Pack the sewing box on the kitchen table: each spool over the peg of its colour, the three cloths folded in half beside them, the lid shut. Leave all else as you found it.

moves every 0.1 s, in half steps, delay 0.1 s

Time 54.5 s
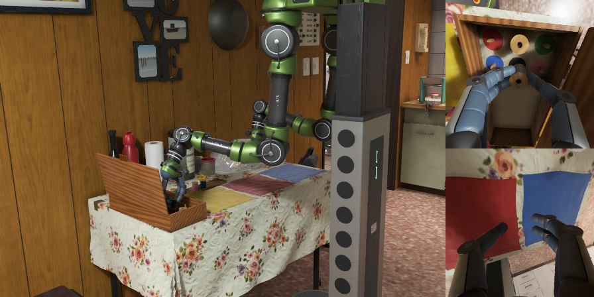C513 R545633788522595522566469568039t500471645i512527647m488527647e611592735 L449640658500600500430500429020t500519645i512484646m488481646e544593645

hold
L502496501
L502494501
L503492503
L505494504
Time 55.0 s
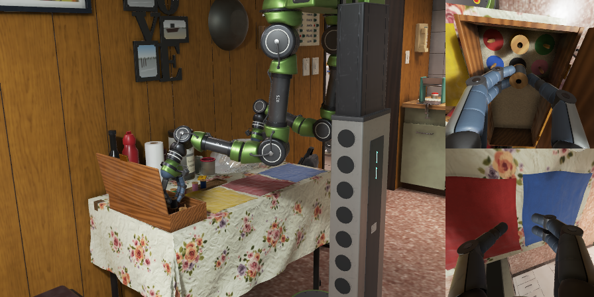C513 R545633788522595522566469568039t500471645i512527647m488527647e611592735 L449640658500600500430500429020t500519645i512484646m488481646e544593645

hold
L504500501
L502504501
L502508501
L502510501
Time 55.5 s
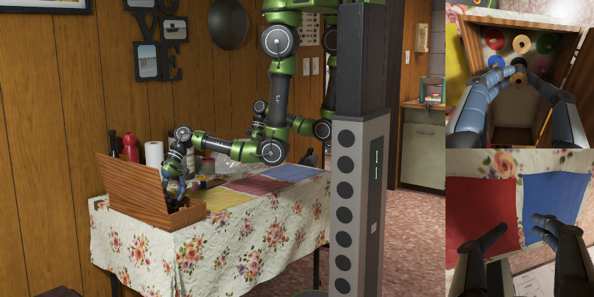C513 R545633788522595522566469568039t500471645i512527647m488527647e611592735 L449639659500600500430500429020t500519645i512484646m488481646e544593645

L502512501
L503512499
L503512499
L503512499
L501512498
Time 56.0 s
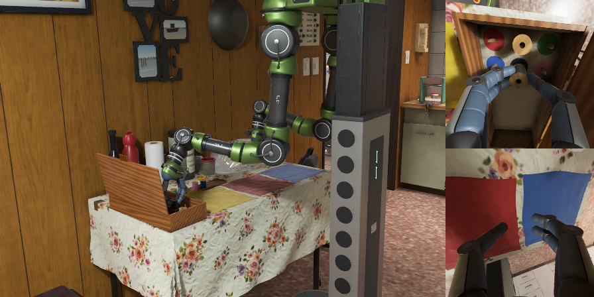C513 R545633788522595522566469568039t500471645i512527647m488527647e611592735 L450642659500600500430500429020t500519645i512484646m488481646e544593645

L500514500
L500514500
L502514501
L503510499
L503506499
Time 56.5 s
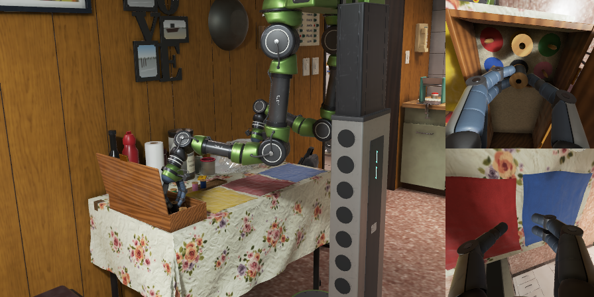C513 R545633788522595522566469568039t500471645i512527647m488527647e611592735 L449645659500600500430500429020t500519645i512484646m488481646e544593645

hold
hold
hold
Lt500495498i500504498m500505498
Lt500499500i500501500m500501500
Lt500501500i500499500m500499500
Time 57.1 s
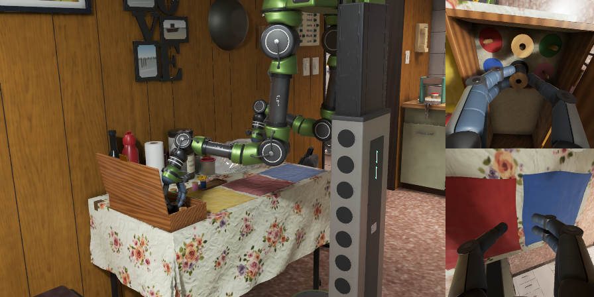C513 R545633788522595522566469568039t500471645i512527647m488527647e611592735 L449646659500600500430500429020t500519645i512484646m488481646e544593645

Lt500502500i500497500m500498500
Lt500504500i500496500m500496500
Lt500506500i500491500m500494500
Lt500509500i500488500m500491500
Lm500493500
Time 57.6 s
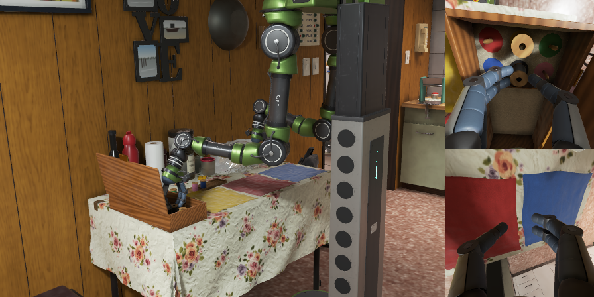C513 R545633788522595522566469568039t500471645i512527647m488527647e611592735 L449646659500600500430500429031t500525645i512478647m488476646e544593645

Li500494500
hold
hold
hold
L503486499
L503470499
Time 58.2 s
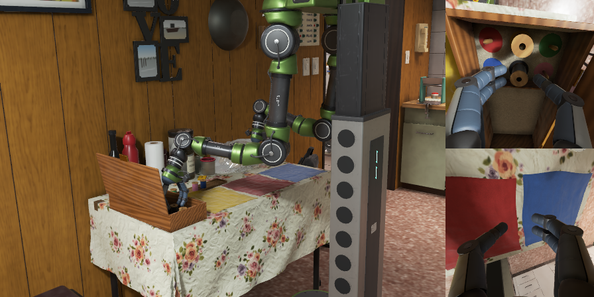C513 R545633788522595522566469568039t500471645i512527647m488527647e611592735 L449645659500600500430500429044t500531645i512470647m488470646e544593645

L502446501
L502428505
L509426533500508500500
L518436566500518500500
L527458600500526500500
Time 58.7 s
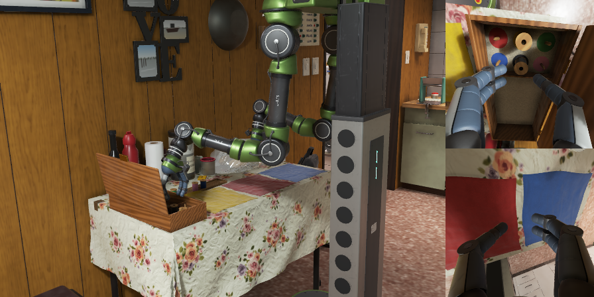C513 R545633788522595522566469568039t500471645i512527647m488527647e611592735 L450634663500600500428500431044t500531645i512470647m488470646e543593646

L532476621501530498500
L535490630501534498500
L533496634503534499500
L535498635502536501500
L536498633502534501500
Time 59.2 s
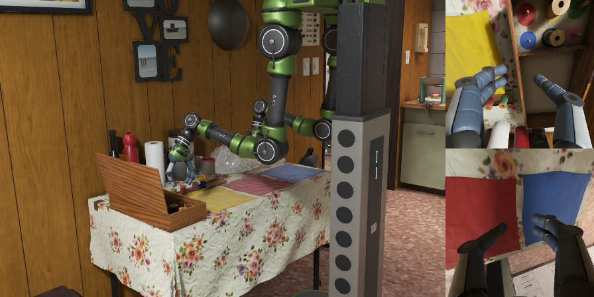C513 R545633788522595522566469568039t500471645i512527647m488527647e611592735 L456631688500600500414500449044t500531645i512470647m488470646e541592649

L536498633502534501500
L536498633502534501500
L536500633501536498500
L535500635501534498500
L533506634501532498500
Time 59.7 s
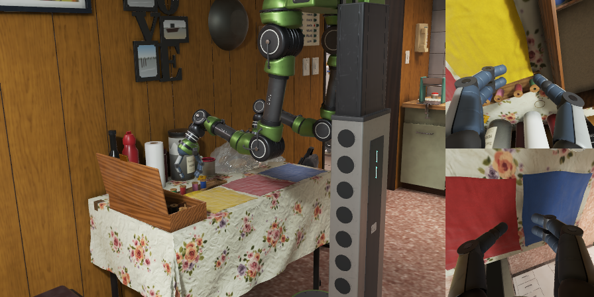C513 R545633788522595522566469568039t500471645i512527647m488527647e611592735 L462631714500600499405500470044t500531645i512470647m488470646e537591657

L534510632502530501500
L534516632502530501500
L535518630502528501500
L532518621503526499500
L530518609503522499500
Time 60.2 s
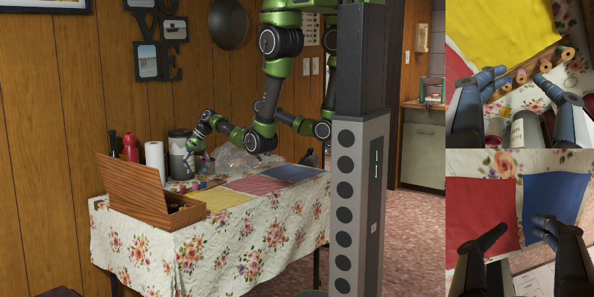C513 R545633788522595522566469568039t500471645i512527647m488527647e611592735 L468634738500600499401500488044t500531645i512470647m488470646e533588667

L525522588502518501500
L519528569502514501500
L514532543502510501500
L508532524
L505522510
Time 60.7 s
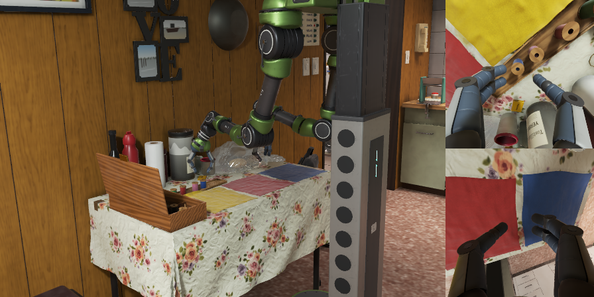C513 R545633788522595522566469568039t500471645i512527647m488527647e612592735 L472639754500600500400500499044t500531645i512470647m488470646e531584677

L501512503
hold
hold
hold
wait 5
L501508498
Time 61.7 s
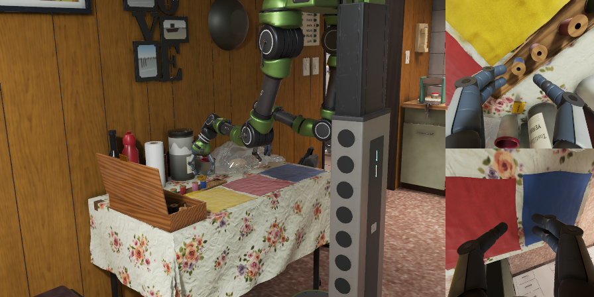C513 R545633788522595522566469568039t500471645i512527647m488527647e612592735 L472642754500600501400500500044t500531645i512470647m488470646e531584678

L501518498500502500500
L501534498
L501546498
L501546496
L501538496
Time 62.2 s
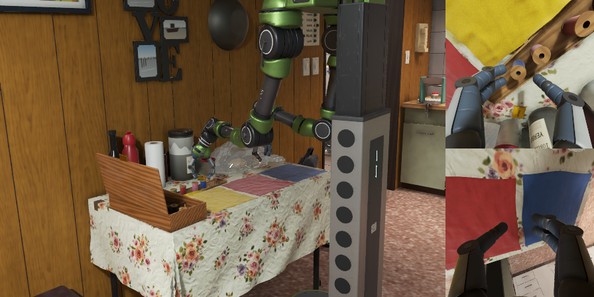C513 R545633788522595522566469568039t500471645i512527647m488527647e612592735 L472648754500600500400500500044t500531645i512470647m488470646e531584678

L501524496500500500500
hold
L501504498
hold
hold
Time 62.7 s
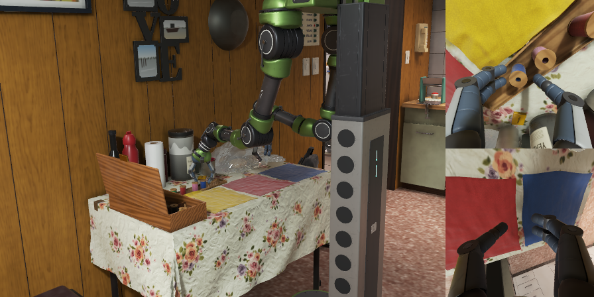C513 R545633788522595522566469568039t500471645i512527647m488527647e612592735 L472651754500600500400500500044t500531645i512470647m488470646e531584679

hold
Lt500496500i500505500m500505500
hold
Li500505500
Lt500496500i500505500m500505500
Lt500496500i500505500m500505500
Li500505500
Lt500496500i500505500m500505500
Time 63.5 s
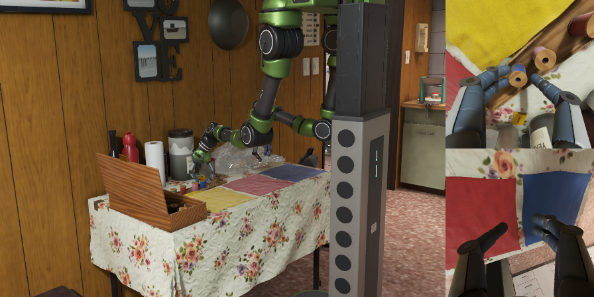C513 R545633788522595522566469568039t500471645i512527647m488527647e612592735 L472651754500600500400500500030t500525645i512478647m488478646e531584679

Lt500496500i500505500m500505500
Li500505500m500505500
Lt500496501i500505500m500505500
Lt500501500i500501500m500501500
Lt500496499i500503499m500503499
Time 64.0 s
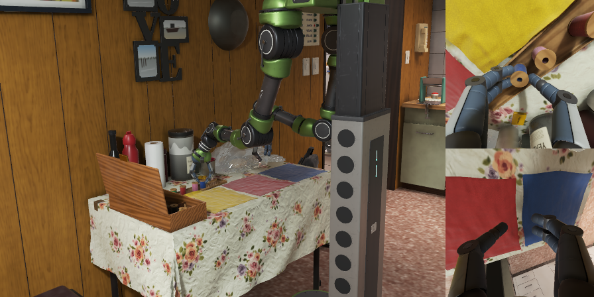C513 R545633788522595522566469568039t500471645i512527647m488527647e612592735 L472651754500600500400500500022t500522646i512483647m488482647e531584679

Lt500492496i500506497m500506497
Lt500489496i500508497m500508497
hold
Lt500490497
hold
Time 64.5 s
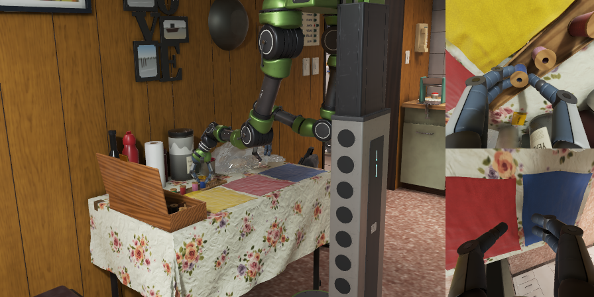C513 R545633788522595522566469568039t500471645i512527647m488527647e612592735 L472651754500600500400500500020t500520644i512484646m488483646e531584679

Lm500508497
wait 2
L501484498
L501468498
L501446498
L501428496
L499414480500496500500
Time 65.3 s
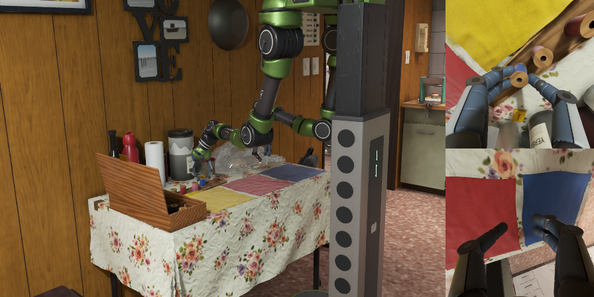C513 R545633788522595522566469568039t500471645i512527647m488527647e612592735 L472646754500600500400500500020t500520644i512484646m488483646e531584678

L494410459500490500500
L489424426498480499500
L484446398498474499500
L481462380498468499500
L480472371500466500500
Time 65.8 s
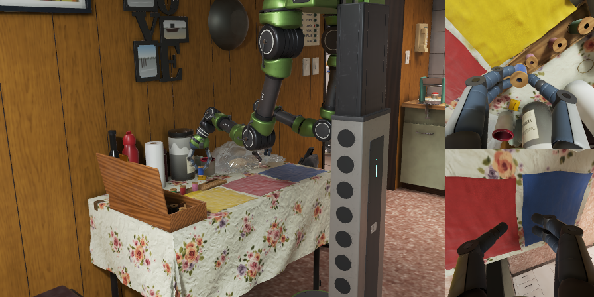C513 R545633788522595522566469568039t500471645i512527647m488527647e612592735 L470632743500600500400500490020t500520644i512484646m488483646e533587670

L479480368500464500500
L479488368500464500500
L479492368498464499500
L480494369497464501500
L481496367497464501500
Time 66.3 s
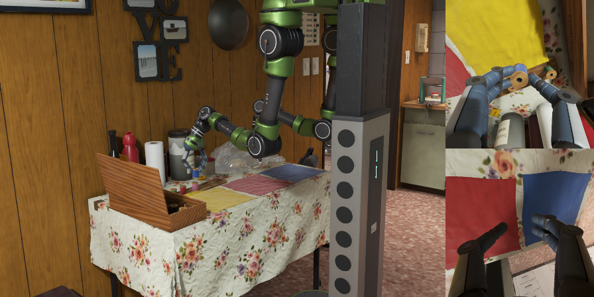C513 R545633788522595522566469568039t500471645i512527647m488527647e611592735 L466629717500600501406501467020t500520644i512484646m488483646e538591657

L479496366497466501500
L479496366500466500500
L479496368500466500500
L480498369500464500500
L480498371497464501500
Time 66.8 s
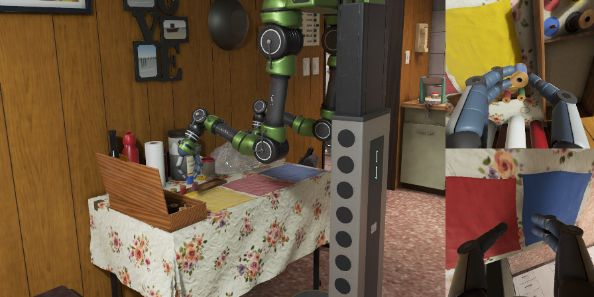C513 R545633788522595522566469568039t500471645i512527647m488527647e611592735 L462628691500600501416501445020t500520644i512484646m488483646e543592648

L483502380497468501500
L486510394497472501500
L490528424498480499500
L494542453
L498546478500494500500
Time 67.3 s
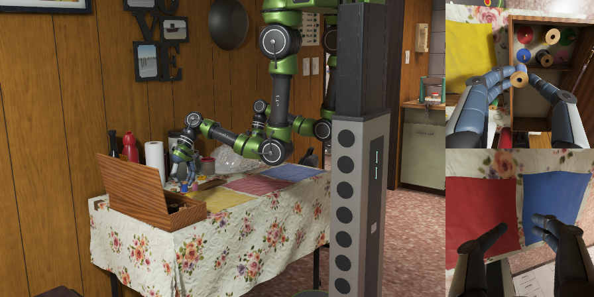C513 R545633788522595522566469568039t500471645i512527647m488527647e611592735 L458629672500600500428500431020t500520644i512484646m488483646e546593645

L501540492
L501526496
L503514499
hold
hold
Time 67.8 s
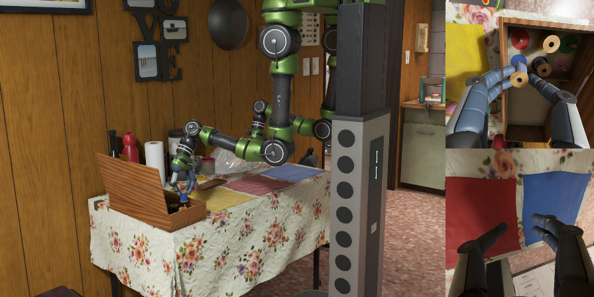C513 R545633788522595522566469568039t500471645i512527647m488527647e611592735 L458637669500600500430500429020t500520644i512484646m488483646e548593644

hold
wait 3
L504502501
L506504502
L506506502
L506506500
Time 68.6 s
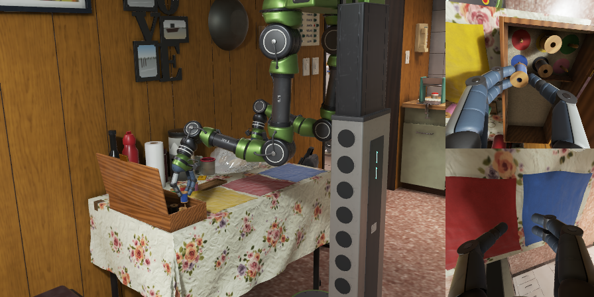C513 R545633788522595522566469568039t500471645i512527647m488527647e611592735 L458638669500600500430500429020t500520644i512484646m488483646e548593644

L504508500
L503508499
L503510499
L503510499
L503512499
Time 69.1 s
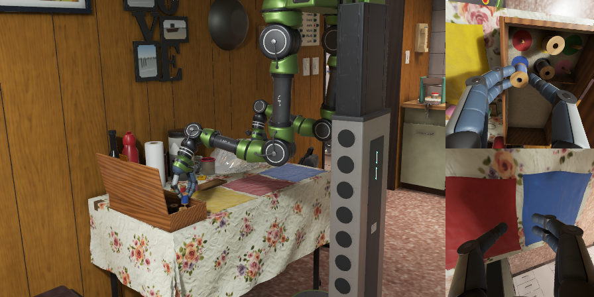C513 R545633788522595522566469568039t500471645i512527647m488527647e611592735 L459639669500600500430500429020t500520644i512484646m488483646e548593644

L501512498
L501510498
L501510498
L502510501
L502510501
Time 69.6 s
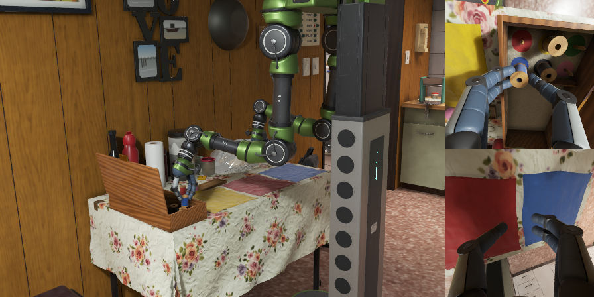C513 R545633788522595522566469568039t500471645i512527647m488527647e611592735 L459642669500600500430500429020t500520644i512484646m488483646e549593644

hold
hold
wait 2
Lt500495499i500504499m500504499
Lt500501500i500501500m500501500
Lt500501500i500498500m500498500
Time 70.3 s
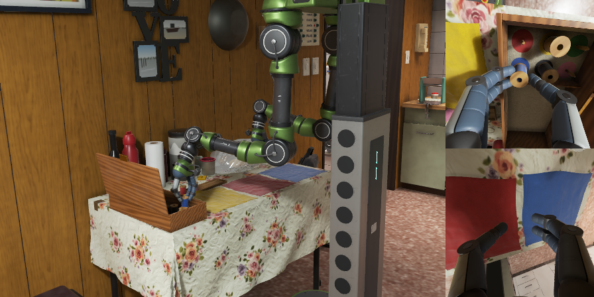C513 R545633788522595522566469568039t500471645i512527647m488527647e611592735 L459643669500600500430500429020t500520645i512484647m488483646e549593644

Lt500503500i500497500m500497500
Lt500503500i500496500m500496500
hold
Lt500500499
Lt500498500m500498500
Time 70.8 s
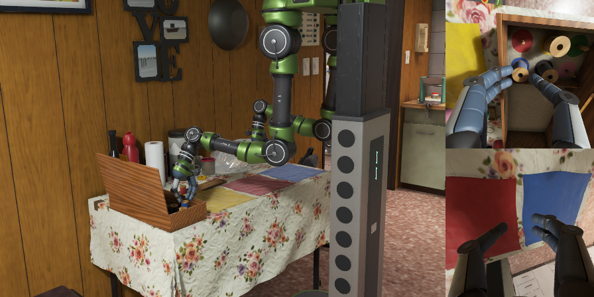C513 R545633788522595522566469568039t500471645i512527647m488527647e611592735 L459643669500600500430500429027t500524645i512480647m488479646e549593644

Lm500498500
Lt500499500
Lm500498500
hold
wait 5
L503486499t500507501i500491500m500490501
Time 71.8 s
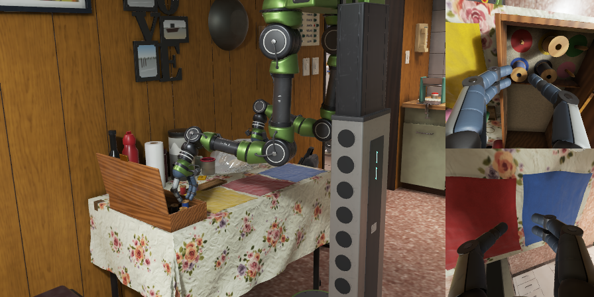C513 R545633788522595522566469568039t500471645i512527647m488527647e611592735 L459643669500600500430500429027t500523644i512479647m488478646e549593644

L504470500t500508501m500488501
L503448503
L503434514m500496500
L504438546499504502500t500502500i500498500m500501500
L505454583500508500500
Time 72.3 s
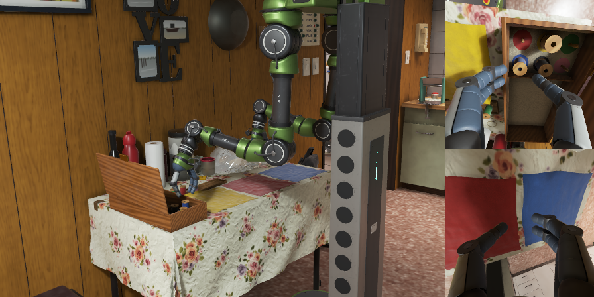C513 R545633788522595522566469568039t500471645i512527647m488527647e611592735 L459634671500600500430500429044t500530645i512471647m488468647e547593645

L508474612500512500500
L511488626498514499500
L511496632500514500500
L510498634500516500500
L510498634500514500500
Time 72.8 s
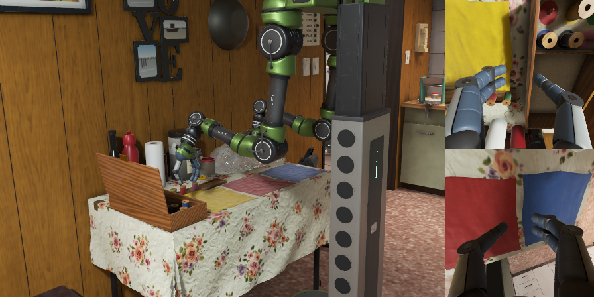C513 R545633788522595522566469568039t500471645i512527647m488527647e611592735 L460631695500600499424499436044t500531645i512470647m488469647e539592652

L511498632500516500500
L513502633502514501500
L513506633503514499500
L511514632503514499500
L510520629503512499500
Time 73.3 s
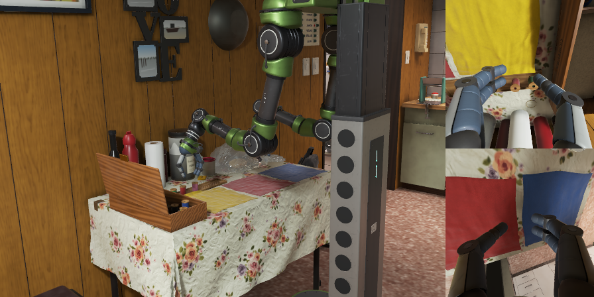C513 R545633788522595522566469568039t500471645i512527647m488527647e611592735 L462632722500600499418499443044t500531645i512470647m488469647e531588666

L509522621502512501500
L509522608502510501500
L508526586
L507532567502506501500
L504534542
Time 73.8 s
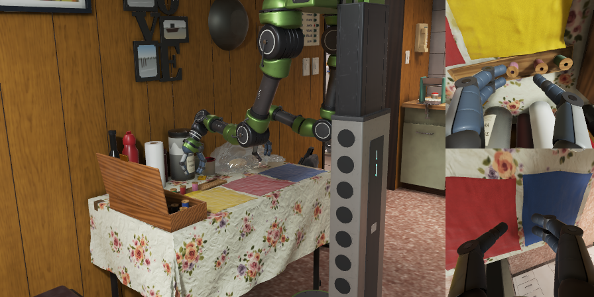C513 R545633788522595522566469568039t500471645i512527647m488527647e612592735 L463638742500600499414499449044t500531645i512470647m488469647e526582679

L502532522
L501522509
hold
L502504501500500500500
hold
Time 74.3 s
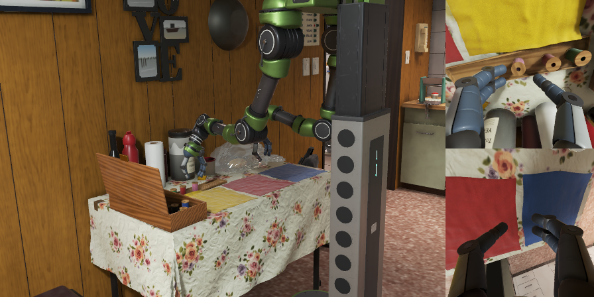C513 R545633788522595522566469568039t500471645i512527647m488527647e612592735 L463642745499600500414499450044t500531645i512470647m488469647e525581682

hold
hold
L501506496
L501518496
L501534496
L501544496501502498500
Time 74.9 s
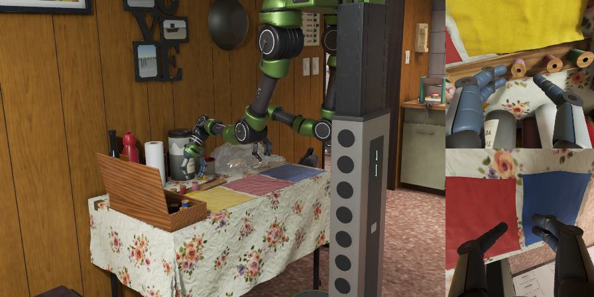C513 R545633788522595522566469568039t500471645i512527647m488527647e612592735 L463645745500600499414499450044t500531645i512470647m488469647e525581682

L501542498
L501536496
L501522496
hold
L501504498502500501500
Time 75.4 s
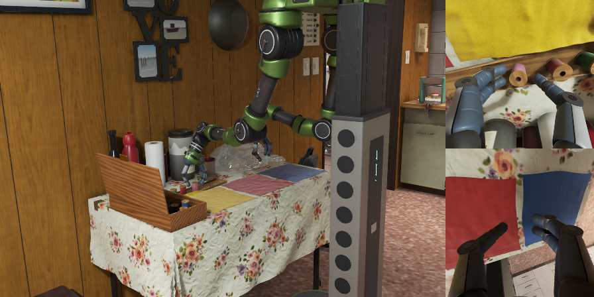C513 R545633788522595522566469568039t500471645i512527647m488527647e612592735 L463651745501600500413500450044t500531645i512470647m488469647e525581682

hold
hold
hold
Lt500496500i500505500m500505500
Lt500495500
Lt500495500i500505500m500505500
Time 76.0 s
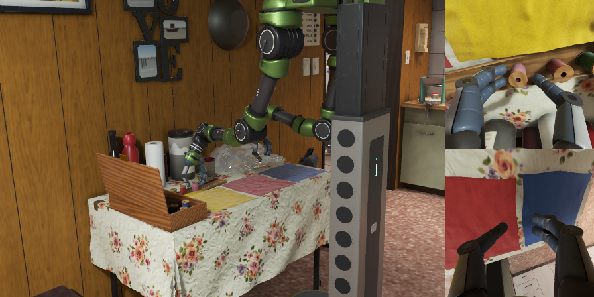C513 R545633788522595522566469568039t500471645i512527647m488527647e612592735 L463651745500600500413500450039t500529645i512473647m488472647e525581682

Lt500495500i500505500m500506500
Lt500495500i500505500m500505500
Lt500495500i500505500m500505500
Lt500495500i500505500m500506500
Lt500495500i500505500m500505500
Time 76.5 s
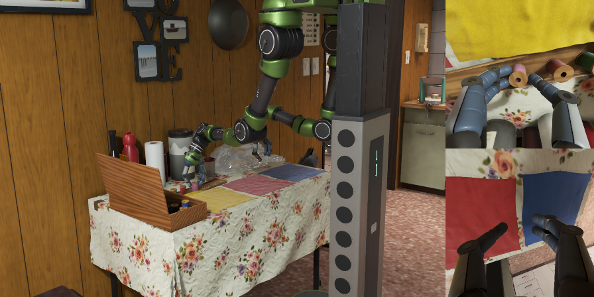C513 R545633788522595522566469568039t500471645i512527647m488527647e612592735 L463651745500600500413500450025t500521645i512480647m488479647e525581682

Lt500495500i500505500m500506500
Lt500501500i500502500m500500499
Lt500496498i500503498m500504498
Lt500492496i500506497m500507497
Lt500488495i500508497m500509497
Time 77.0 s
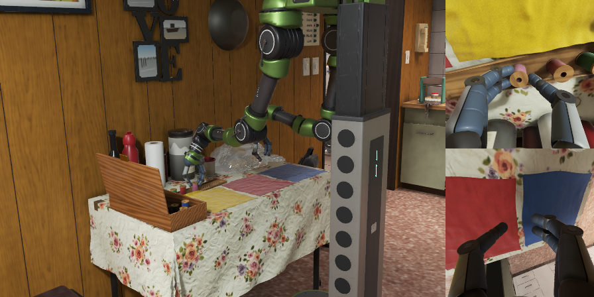C513 R545633788522595522566469568039t500471645i512527647m488527647e612592735 L463651745500600500413500450022t500520645i512482647m488481646e525581682

hold
Lt500490497m500509497
hold
hold
L503484499
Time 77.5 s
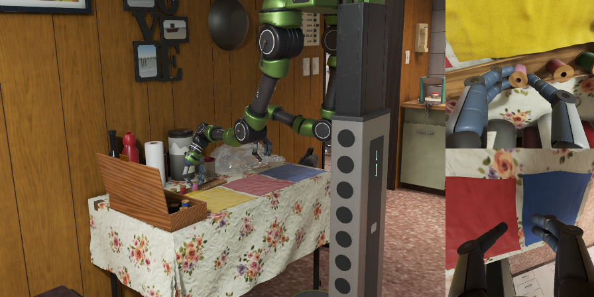C513 R545633788522595522566469568039t500471645i512527647m488527647e612592735 L463651745500600500413500450020t500519644i512482646m488481646e525581682

L503468499
L503444499
L500426496500498500500
L498412478500494500500
L491410454500486500500
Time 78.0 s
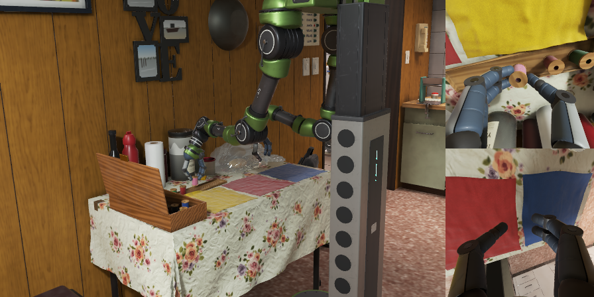C513 R545633788522595522566469568039t500471645i512527647m488527647e612592735 L463643745500600500413500450020t500518644i512482646m488481646e526581681

L487428420500476500500
L480450392498468499500
L478466375498464499500
L477474368498460499500
L475480365500460500500
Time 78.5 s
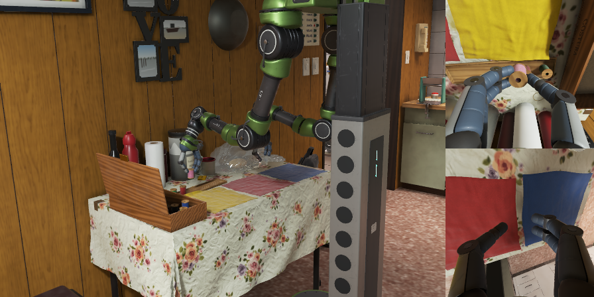C513 R545633788522595522566469568039t500471645i512527647m488527647e612592735 L460631725500600500425500433020t500518644i512482646m488481646e527586671

L473484366500458500500
L471490365498458499500
L468494367497458501500
L467496366497458501500
L467498366497458501500
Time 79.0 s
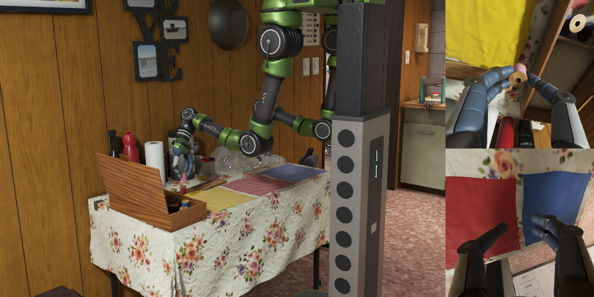C513 R545633788522595522566469568039t500471645i512527647m488527647e612592735 L454629699500600500447500415020t500518644i512482646m488481646e529589660

L467498366500458500500
L467498366500458500500
L467498366500458500500
L467498366498456499500
L467498366497456501500
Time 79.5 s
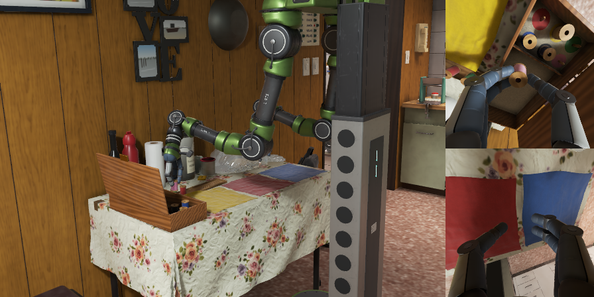C513 R545633788522595522566469568039t500471645i512527647m488527647e611592735 L448629675500600501471501404020t500518644i512482646m488481646e529590655

L467500370497458501500
L473506390497458501500
L478514415500460500500
L484522445500464500500
L489526466500468500500
